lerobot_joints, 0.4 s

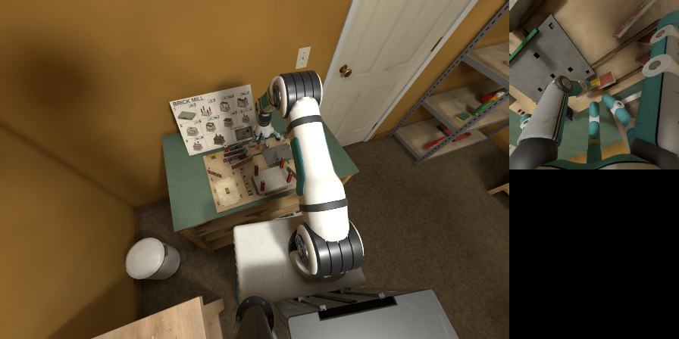R joints -2 58 81 0 40 -9, 674 25 73, 0 0 -100, 98 20 0, 28, tips 0 -22 147, 112 -36 130, 13 17 147, -13 18 146, -111 -37 131. Torso joints 830. Base. Camera 11 177 920, 50 -8 -86, -16 -99 0
{"j1.pos": -2.2, "j2.pos": 58.3, "j3.pos": 81.3, "j4.pos": 0.1, "j5.pos": 40.2, "j6.pos": -9.4, "grip.pos": 17, "thumb_x.pos": 0.0, "thumb_y.pos": -22.1, "thumb_z.pos": 147.1, "index_x.pos": 111.5, "index_y.pos": -36.3, "index_z.pos": 130.4, "middle_x.pos": 12.8, "middle_y.pos": 17.3, "middle_z.pos": 146.9, "ring_x.pos": -12.6, "ring_y.pos": 17.8, "ring_z.pos": 146.1, "little_x.pos": -111.3, "little_y.pos": -36.5, "little_z.pos": 130.6, "t1.pos": 829.6, "forward.pos": 0.0, "left.pos": 0.0, "turn_left.pos": 0.0}

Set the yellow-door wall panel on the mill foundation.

{"j1.pos": -2.3, "j2.pos": 59.2, "j3.pos": 81.0, "j4.pos": 0.1, "j5.pos": 39.6, "j6.pos": -9.5, "grip.pos": 15, "thumb_x.pos": 0.0, "thumb_y.pos": -19.1, "thumb_z.pos": 146.1, "index_x.pos": 112.5, "index_y.pos": -36.3, "index_z.pos": 129.4, "middle_x.pos": 10.8, "middle_y.pos": 15.3, "middle_z.pos": 146.0, "ring_x.pos": -12.6, "ring_y.pos": 16.8, "ring_z.pos": 146.1, "little_x.pos": -112.3, "little_y.pos": -36.5, "little_z.pos": 129.6, "t1.pos": 829.5, "forward.pos": 0.0, "left.pos": 0.1, "turn_left.pos": 0.0}
